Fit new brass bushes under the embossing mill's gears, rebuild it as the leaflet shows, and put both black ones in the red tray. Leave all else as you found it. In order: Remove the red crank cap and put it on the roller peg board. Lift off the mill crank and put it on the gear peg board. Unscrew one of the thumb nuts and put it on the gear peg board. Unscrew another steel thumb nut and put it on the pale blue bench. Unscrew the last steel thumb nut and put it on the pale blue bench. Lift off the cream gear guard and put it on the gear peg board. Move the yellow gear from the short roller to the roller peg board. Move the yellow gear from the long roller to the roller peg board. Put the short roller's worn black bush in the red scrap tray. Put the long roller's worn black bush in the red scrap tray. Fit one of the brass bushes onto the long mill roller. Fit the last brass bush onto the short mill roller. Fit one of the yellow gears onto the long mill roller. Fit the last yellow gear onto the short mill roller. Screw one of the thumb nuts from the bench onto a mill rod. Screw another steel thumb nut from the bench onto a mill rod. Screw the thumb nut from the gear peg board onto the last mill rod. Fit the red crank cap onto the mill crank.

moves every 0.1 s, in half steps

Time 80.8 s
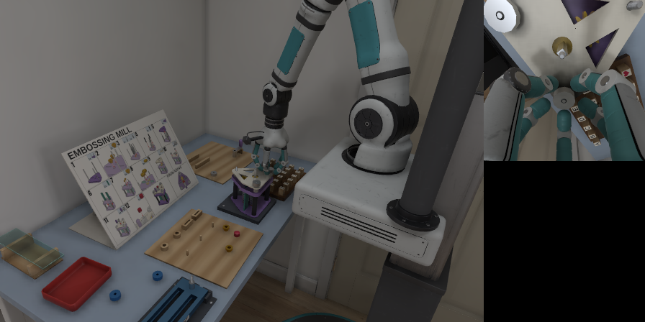C528 R527639502500600500548500588034t500475646i524492647m515520646r485520647l476492647e558487464

R501498498500604500500
R502500500500606500500
R502500500500606500500
R502498500500604500500
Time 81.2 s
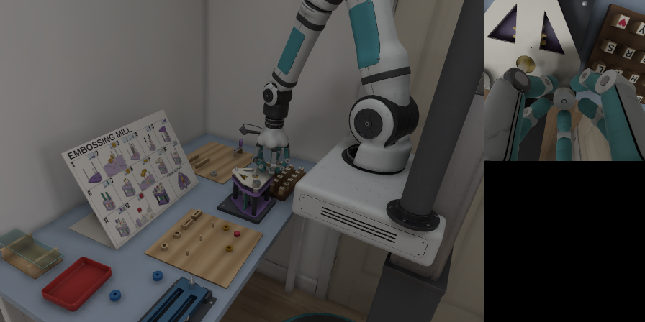C528 R527639502500600500596500527034t500475646i524492647m515520646r485520647l476492647e558487464

R502498500500604500500
R502498500500604500500i499500500l501500500
R502498500500592500500t500503500i496501500m498498500r502497500l504501500
R500498500500572500500t500505500i495502500m497497500r503496500l505502500
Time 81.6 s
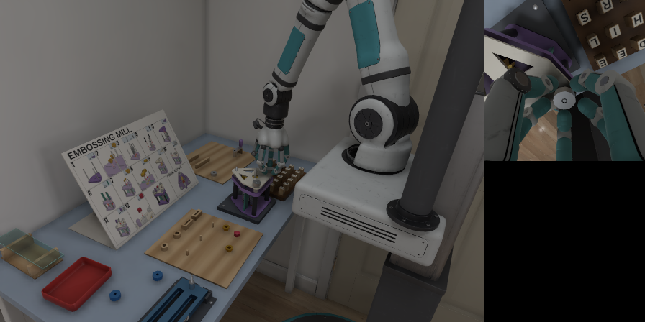C528 R527639502500600500589500454033t500476646i523492647m514520646r485520647l477492647e558487464

R502500500500544500500i495502500m497496500r503496500l505502500
R502500500500518500500t500505500i494502500m497496500r503496500l506502500
Rt500504500i494502500m498496500r503496500l506502500
Rt500501500i499500499m499498500r504496500l501500499
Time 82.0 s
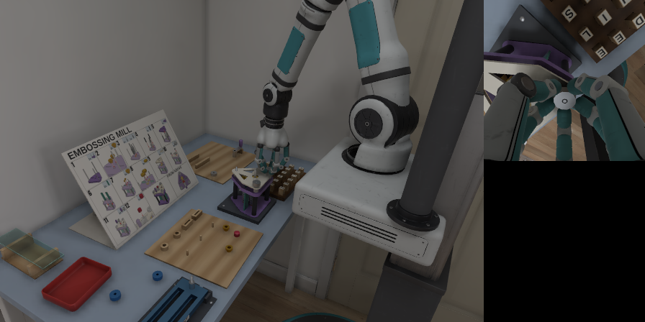C528 R527639502500600500577500437024t500481647i519494648m512517647r488516647l482494648e558487464

Rt500503498i493502496m497496497r503496497l506502496
R502500500500484500500t500507496i488504493m493491494r507491494l512504493
R502500501500462500500t500511494i482506490m491487491r509487490l517505490
R502498500500436500500i483506490r509488491l516505491
